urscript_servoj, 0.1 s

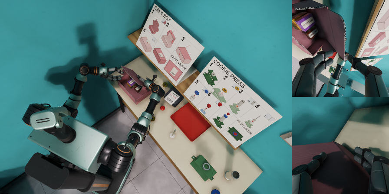R joints 34 -2 59 53 -64 70, 701 -48 936, 46 74 -49, 35 -66 -66, 70, tips 0 -44 146, 12 43 146, -12 43 147. L joints 18 4 110 59 -82 144, 571 61 1097, 44 -82 -37, 30 -25 92, 35, tips 0 27 146, 12 -26 146, -12 -25 147. Torso joints 764. Base. Camera 13 -380 2238, 39 17 -91, 43 -90 2
servoj([0.5916, -0.0333, 1.0378, 0.9242, -1.1101, 1.2300]) # right
rq_move(113) # right
set_thumb([0.000, -0.044, 0.146]) # right
set_index([0.012, 0.043, 0.146]) # right
set_middle([-0.012, 0.043, 0.147]) # right
servoj([0.3070, 0.0652, 1.9139, 1.0341, -1.4234, 2.5115]) # left
rq_move(184) # left
set_thumb([0.000, 0.027, 0.146]) # left
set_index([0.012, -0.026, 0.146]) # left
set_middle([-0.012, -0.025, 0.147]) # left
set_torso([0.764])
set_base([0.000, 0.000, 0.0000])

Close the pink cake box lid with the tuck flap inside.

servoj([0.5910, -0.0336, 1.0387, 0.9236, -1.1105, 1.2293]) # right
set_index([0.012, 0.044, 0.146]) # right
servoj([0.3553, 0.0586, 1.8678, 1.0604, -1.4514, 2.5922]) # left
rq_move(183) # left
set_middle([-0.012, -0.026, 0.147]) # left
set_base([0.000, 0.000, 0.0001])
